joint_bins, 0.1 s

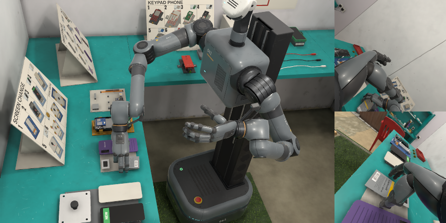R joints 72 23 -75 78 78 -45 -4, 592 142 26, 0 0 -100, 32 95 0, 79, tips 17 -1 124, 28 93 125, 6 95 124, -13 40 66. L joints -28 25 49 139 -82 44 -123, 392 318 380, 60 -79 10, -80 -60 -1, 96, tips 17 13 122, 29 -106 124, 6 -107 125, -18 -107 121. Torso joints 593. Base. Camera 855 1019 1164, -33 -66 -68, -92 39 7

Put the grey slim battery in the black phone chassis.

128 128 128 128 128 128 128 204 128 125 128 128 128 128 128 130 128 128 128 128 128 128 128 128 128 128 128 255 128 128 128 128 128 128 128 128 128 128 128 128 128 128 128 128
